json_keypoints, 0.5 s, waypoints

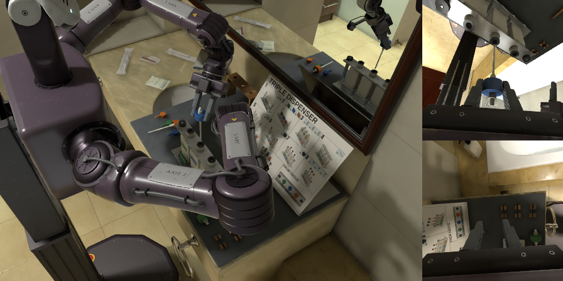R 440 -272 229, 24 -19 -95, -97 -2 -24, 35. L 419 4 313, -50 -30 -82, 50 -86 1, 35. Base. Camera 31 -716 1080, 35 58 -73, 87 -50 1
{"right": {"points": [411.0, -248.3, 343.2, 466.5, -271.0, 235.6, 412.8, -272.2, 222.4]}, "left": {"points": [478.1, 40.2, 410.7, 432.2, -19.2, 313.2, 404.8, 28.0, 312.6]}, "base": [0.0, 0.0, 0.000]}

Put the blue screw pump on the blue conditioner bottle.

{"right": {"points": [411.2, -248.0, 343.4, 466.7, -270.6, 235.9, 413.0, -271.9, 222.6]}, "left": {"points": [475.6, 38.8, 338.6, 422.1, -5.2, 240.1, 412.0, 12.2, 239.9]}, "base": [0.1, 0.1, 0.000]}
